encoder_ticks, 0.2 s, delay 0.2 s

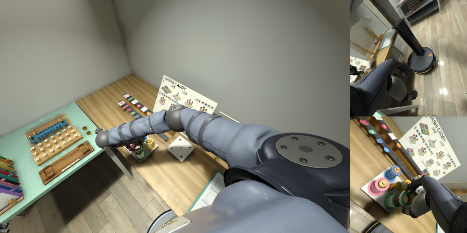R joints 62 1 -97 61 47 -101 130, 525 -53 126, -15 -4 -99, 41 -91 -2, 38, tips 15 19 124, 23 71 126, 7 72 125, -10 43 56, -22 42 51. L joints 59 60 -87 53 115 -91 -146, 414 489 154, 0 0 -100, 67 74 0, 53, tips 15 -13 125, 24 -81 126, 6 -81 125, -10 -40 66, -22 -39 60. Torso joints 911. Base. Head -32 50. Camera 115 -40 798, 54 -34 -77, -53 -85 0
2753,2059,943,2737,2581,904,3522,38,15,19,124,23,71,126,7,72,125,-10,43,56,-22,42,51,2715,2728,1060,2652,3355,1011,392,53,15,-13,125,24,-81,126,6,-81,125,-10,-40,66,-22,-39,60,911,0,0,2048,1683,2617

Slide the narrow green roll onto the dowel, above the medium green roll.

2718,2009,940,2618,2568,942,3505,22,15,27,123,23,66,125,7,69,124,-10,44,55,-21,41,52,2715,2728,1060,2653,3355,1011,393,53,15,-13,125,24,-81,126,6,-81,125,-10,-40,66,-22,-39,59,911,0,0,2048,1683,2617
